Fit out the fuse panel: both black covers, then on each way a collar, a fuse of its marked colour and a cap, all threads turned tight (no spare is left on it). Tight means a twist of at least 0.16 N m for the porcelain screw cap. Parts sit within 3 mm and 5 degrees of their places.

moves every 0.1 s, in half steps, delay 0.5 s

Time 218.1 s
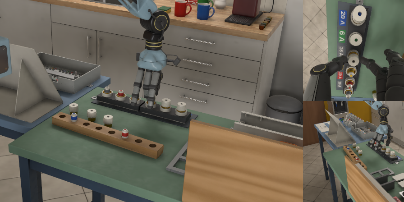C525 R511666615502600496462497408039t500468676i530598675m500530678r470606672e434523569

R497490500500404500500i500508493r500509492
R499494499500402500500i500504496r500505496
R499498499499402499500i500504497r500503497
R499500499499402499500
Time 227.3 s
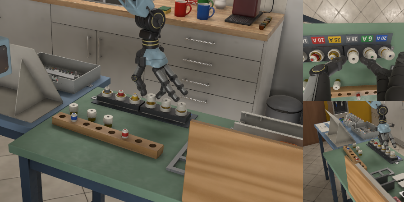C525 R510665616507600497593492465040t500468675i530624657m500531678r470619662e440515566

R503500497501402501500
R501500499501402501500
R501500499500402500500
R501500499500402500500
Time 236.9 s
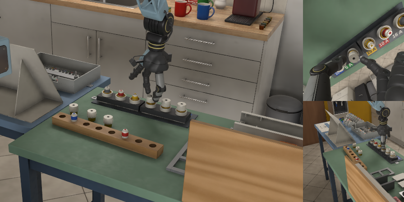C525 R511664616496600506442492581040t500468676i530623659m500531678r470624657e475513540

R499510501500414500500t500505500m500494500
R500506503500428500500
R499504501500456500500t500505500m500494500
Rt500505500m500499500
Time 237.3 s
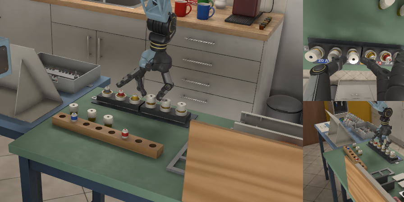C525 R511665616492600502403492523040t500468676i530623659m500531678r470624657e482519535

R500500500500498500500t500502500m500496499
Rt500506498i500500499m500489496r500498502
Rt500510497i500496503m500482494r500494505
R500500500500504500500t500513495i500493505m500478492r500492507
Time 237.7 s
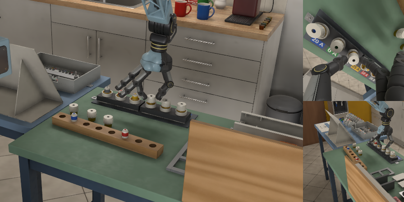C525 R511667616492600498405492471031t500472676i530622660m500526679r470624657e484525534

R501500499500526500500t500515494i500494505m500475490r500492506
R500500497500554500500t500516494i500496503m500475490r500492506
R500500497500576500500t500516494i500498501m500474490r500492506
R499500496500590500500i500498501r500492505
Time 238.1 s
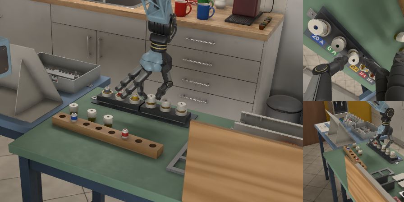C525 R511667616492600498405492471029t500473676i530618663m500525678r470622659e484525534

R499500496499596499500i500498501r500492505
R497500497499596499500i500495503
R497500497500596500500i500494503r500494503
R497500497500598500500
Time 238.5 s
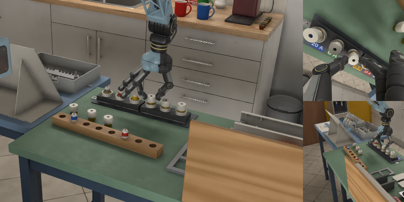C525 R511667616492600501401491513027t500474675i530609669m500524678r470612668e483523534

R497500497500600500500i500495502r500495503
R496500499500602500500i500495503r500494503
R496500499500600500500i500494503
R496500499499600499500
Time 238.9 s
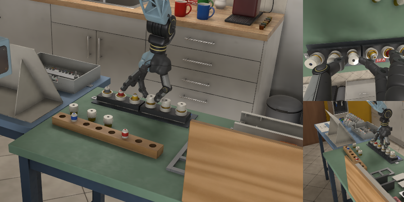C525 R511667616494600506433492574027t500474675i530604672m500524678r470603673e478517538

R494500500499600499500
R496500501499600501500i500498501r500498501
R496500501499600501500
R496500501500600500500
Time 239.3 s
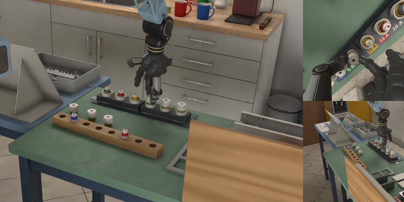C525 R511667616500600509501491600027t500474675i530598675m500524678r470597676e470511545

R497498503499600499500
R497498503500598500500
R497500503500596500500
R500500503500596500500
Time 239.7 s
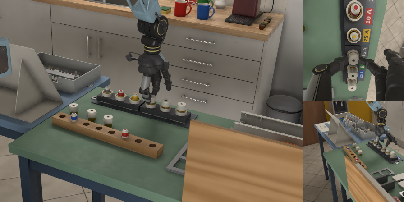C525 R510667616505600506567492573027t500474675i530595676m500524678r470595676e458510553

R500498503499596501500
R500500503499594501500
R501502499500594500500
R500502500500572500500
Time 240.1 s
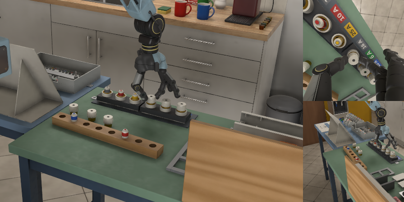C525 R510667616508600502598492520027t500474675i530595677m500524678r470595677e446513562

R500502500500540500500e479520513
R500502500500520500500
R500502500500514500500
R500502500500512500500
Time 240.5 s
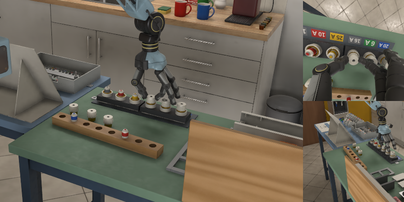C525 R510667616507600496584492447025t500475675i530595677m500523678r470594677e438519567

R500502500500514500500
R500500500500498500500
hold
hold
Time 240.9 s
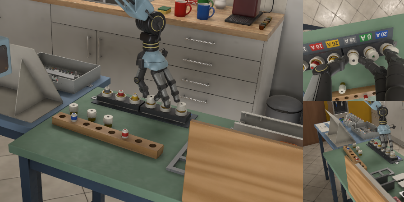C525 R511667616506600495575492435025t500475675i530594677m500523678r470594677e435522569

hold
hold
R500502500500512500500
R500502500500524500500
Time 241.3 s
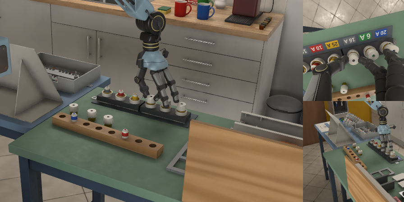C525 R511667616506600495576492435025t500475675i530594677m500523678r470594677e435522569

R500502500500532500500
R500502500500530500500
R499502499499520501500
R499502499499510501500
hold
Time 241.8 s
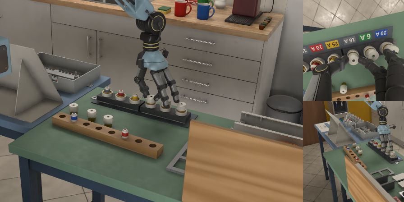C525 R511667616506600494571492430025t500475675i530593678m500523678r470594677e434523569

hold
R500500500500500500500
hold
R499500499
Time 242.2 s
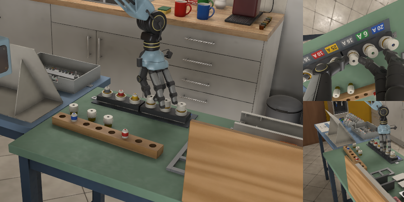C525 R511667617505600493560492421024t500475675i530594677m500523678r470594677e433524570

hold
R500500500500500500500
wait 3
Rt500513496m500477491
R497502497500502500500t500506498m500488496
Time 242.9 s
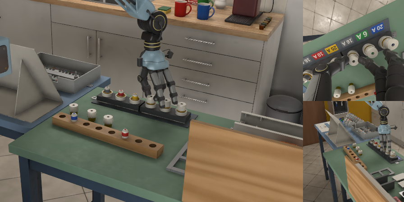C525 R511667617505600493560492421024t500476675i530594677m500523678r470594677e434525570

R496500496t500499500m500499500
R496488496m500501500
R493472493
R476460482500488500500t500500499m500500499
R459462468500476500500t500498500i500504498m500502500r500504498
R437476453500464500500t500493501i500516491m500506500r500517491
R426492442499456501500t500491501i500518489m500508500r500517491
R418498435499452501500t500493501i500518489r500516490
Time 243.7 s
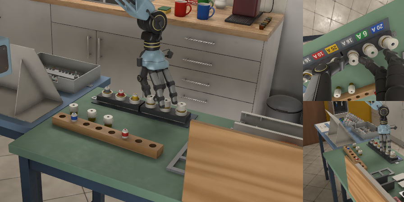C525 R511665616505600493560492420027t500474675i530594677m500524678r470594677e433522570

R418500435499452501500i500515489m500504500r500511492
R418500435499452499500i500512491r500509493
R420502436499454499500r500510492
R428512442499458501500i500504496
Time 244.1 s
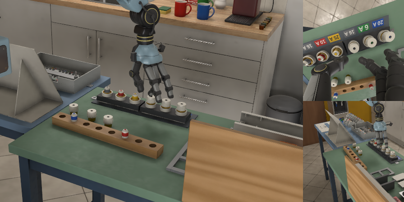C525 R501659609506600495574492434033t500471675i530603672m500528678r470604672e427505568

R441522451499466501500t500499500
R461528468499478501500i500501499r500502498
R477526483499488501500i500503497
R490518490499494501500i500503497
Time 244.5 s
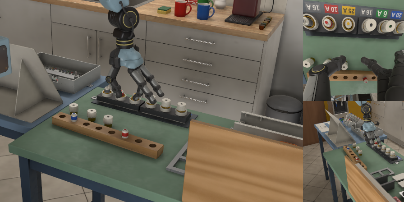C525 R483659595508600498593492464043t500466676i530622659m500533678r470619662e425491563

R496510496i500505496
hold
Ri500505496
hold
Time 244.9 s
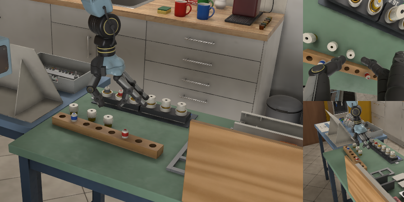C525 R472664587508600499599492485044t500465676i530621661m500533678r470624658e428489561

hold
R501500499
hold
hold
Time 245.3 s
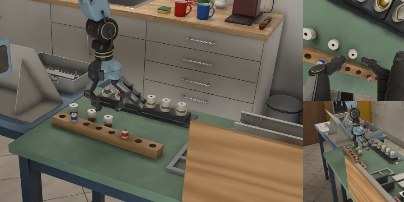C525 R471666586508600499599492487044t500465676i530623658m500533678r470625657e429490561

hold
R500512500
R500524500
R501530499
R501526499
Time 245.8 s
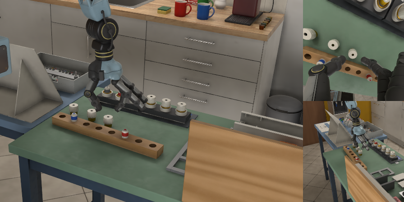C525 R472666586508600499599492487044t500465676i530625657m500533678r470625657e429490561

R500524497
R500522500
R500522500
R500518500t500501500m500499500
R500510500t500505500m500495500
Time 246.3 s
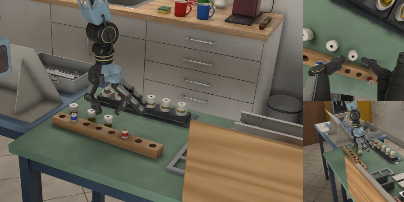C525 R472670586508600499599492487044t500465676i530625657m500533678r470625657e431494562

Rt500508500m500492500
Rt500511500m500490500
Rt500502500i500499501m500497500r500499501
Rt500505499i500496503m500492498r500495504
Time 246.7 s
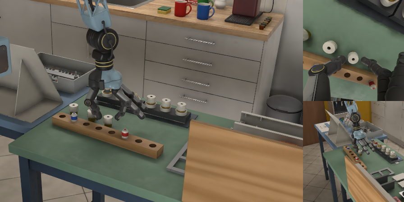C525 R472675586508600499599492487044t500465676i530625657m500533678r470625657e432498563

Rt500508497i500493506m500485495r500493506
R499498499t500511496i500493506m500483494r500492506
R499484499t500512496i500492506m500483494r500492506
R501466501500498500500i500492506r500492506
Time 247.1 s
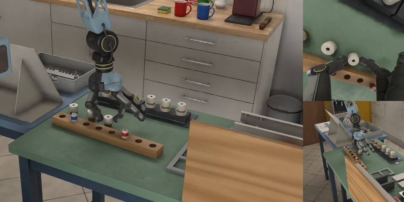C525 R472676586508600499599492487031t500472676i530625657m500526678r470625657e432498563

R506440508500490500500i500492506r500492505
R513422518500476500500i500492505r500492505
R523424536500452500500i500492505r500492505
R533440552500432500500i500493504r500492505
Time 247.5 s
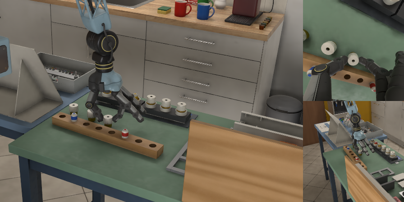C525 R471675586508600499599492487028t500473675i530617664m500524677r470616664e432497563

R542464563499422501500i500493504r500492505
R543482567499418501500i500494503r500493504
R542494566500416500500
R541498564501416499500i500496502
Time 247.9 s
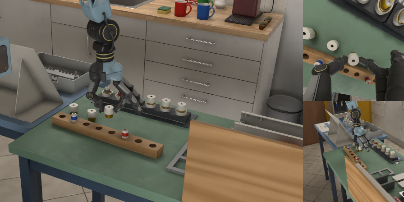C525 R474661590508600501600492506028t500473675i530607671m500524677r470606670e431486558

R542500563501418499500
R543500564501418501500i500496501r500499500
R541502562501424501500
R536502555501432501500
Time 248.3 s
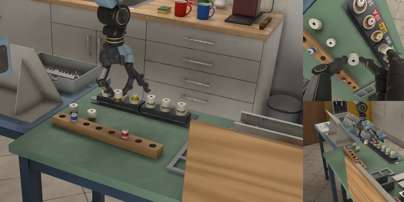C525 R482656602506600504584493554028t500473675i530600674m500524677r470599675e441487554

R523506539501450499500i500499500r500498501
R515510525501468499500
R507510513503484500500
R504508504501492501500
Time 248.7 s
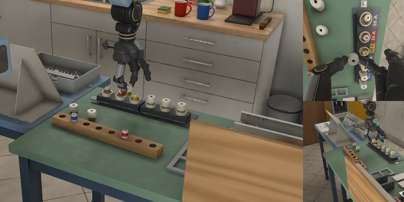C525 R491656615503600507538493592028t500473675i530596676m500524677r470597676e454495550

R501504501
hold
hold
hold
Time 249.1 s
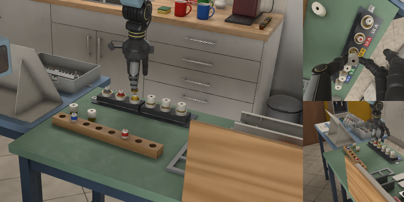C525 R495657623501600507506493600028t500473675i530594676m500524677r470595676e460502549

hold
R499502501
R499506501
R499508501499500499500
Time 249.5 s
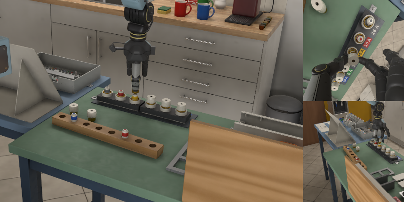C525 R496658623500600508504492600028t500473675i530594676m500524677r470594677e461503549

R501510501
R499510501
R500510500
R500510500
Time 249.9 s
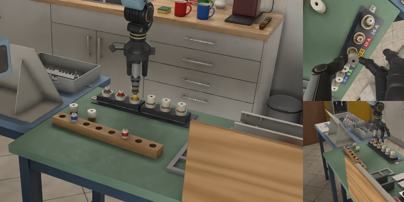C525 R495659623500600508504492600028t500473675i530594676m500524677r470594677e461503549

R500510500
R500510500
R500510500
R499510499
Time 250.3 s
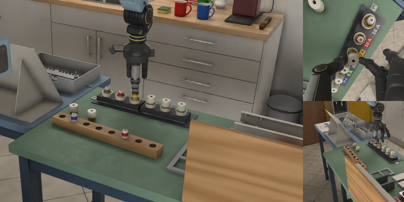C525 R496661624500600507504493600028t500473675i530594676m500524677r470594677e460505550

R499510499
R500510500
R500510500
R500510500
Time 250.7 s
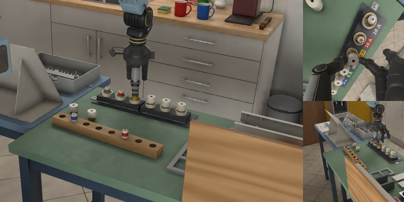C525 R496663624500600507504493600028t500473675i530594676m500524677r470594677e461507551

R500510500
R499512501
R500500500
R500498500
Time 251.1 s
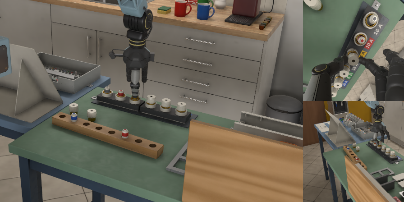C525 R495666624500600507504493600028t500473675i530594676m500524677r470594677e461509551

hold
hold
hold
hold
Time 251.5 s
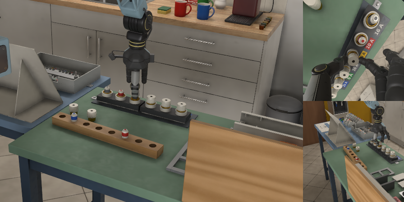C525 R496666623501600507504493600028t500473675i530594676m500524677r470594677e461509551

R500500503500534500500
R500500503500566500500
R500500503500582500500
R500500503500578500500
R500496503500550500500
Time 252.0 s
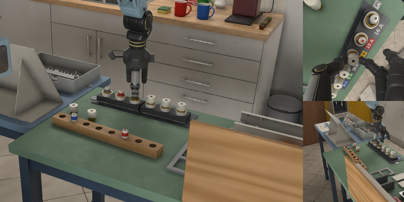C525 R495666623500600507504493600028t500473675i530594676m500524677r470594677e461509551

R500492503
hold
hold
R501494501503526500500
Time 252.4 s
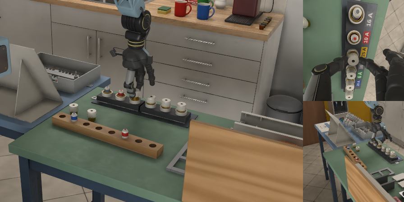C525 R496666623503600506553493585028t500472675i530594676m500524677r470594677e453508556

R500496500501556501500
R500496503500580500500
R500496503500594500500
R501494504500600500500
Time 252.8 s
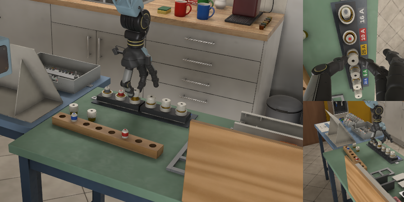C525 R496666623504600505560493579028t500472676i530594676m500523677r470594677e451508557

R501496504500600500500
R501496504500600500500
R503496506501600499500
R504494504501598499500
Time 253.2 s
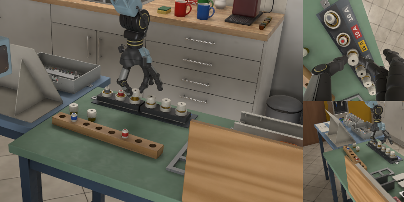C525 R496666623506600503591494540028t500472676i530594676m500523677r470594677e443509562

R504494504500598500500
R506496503500600500500
R506494503500600500500
R506494503501598499500
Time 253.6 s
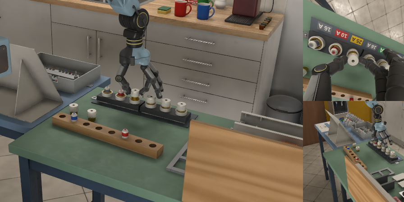C525 R496666623506600498595494469028t500472676i530594676m500523677r470594677e433514568

R507496501501598499500
R507496501501598501500t500510497m500487496
R507496501501586501500t500504499m500495499
R507494498500570500500t500499500m500499500
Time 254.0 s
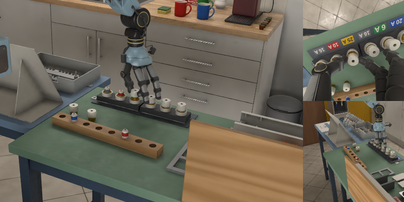C525 R495666623503600494551494414028t500472676i530594676m500523677r470594677e427519571

R507496498500544500500m500499500
Rt500498500m500499499
Rt500498500m500500499
R500498500t500496500i500504498m500502499r500504498
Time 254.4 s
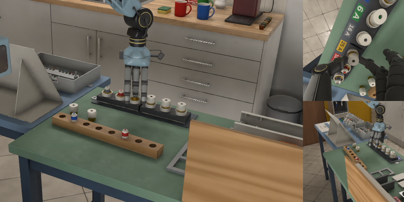C525 R496666623499600494486494401029t500473676i530594676m500525678r470594677e424524573

Rm500503499
Rm500503499
R497500500499488499500i500505498m500502500r500505498
R493496502497460500500i500515492r500515491
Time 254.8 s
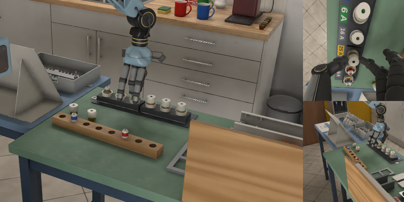C525 R497666623498600494467494406033t500471676i530594676m500527678r470594677e424525573

R490494504497434500500i500518489r500516490
R496490501499416499500i500515490r500518487
R496490499499408499500i500511492r500514490
R499492499500406500500i500507495r500510492
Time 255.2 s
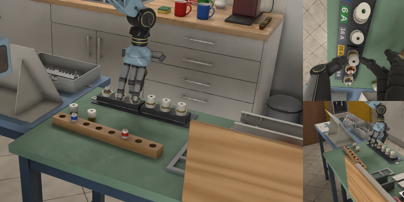C525 R496665623498600494470494405038t500468676i530598674m500530677r470599675e424525573

R499498499500406500500i500506496
R500498500500406500500i500505496r500501499e513474490
R497500497499404499500r500504496
R497500497499402499500
